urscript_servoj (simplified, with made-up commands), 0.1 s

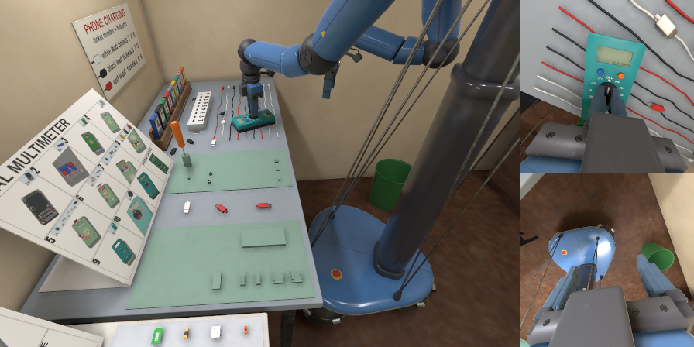R joints 10 -26 131 0 -105 -11, 267 -250 99, 0 0 -100, 1 -100 0, 94. L joints -34 31 56 0 -87 80, 523 -82 49, 0 0 -100, 72 -70 0, 11. Torso joints 757. Base. Camera 153 751 509, 30 -70 -65, -93 -36 -4
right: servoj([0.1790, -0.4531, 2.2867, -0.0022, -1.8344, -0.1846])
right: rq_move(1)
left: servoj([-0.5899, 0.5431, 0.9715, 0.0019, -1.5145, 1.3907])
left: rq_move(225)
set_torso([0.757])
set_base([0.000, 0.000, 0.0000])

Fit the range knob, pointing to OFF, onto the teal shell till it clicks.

right: servoj([0.1792, -0.4475, 2.2833, -0.0021, -1.8385, -0.1848])
left: servoj([-0.5878, 0.5493, 0.9373, 0.0036, -1.4904, 1.3884])
left: rq_move(235)
set_base([0.000, 0.000, -0.0003])
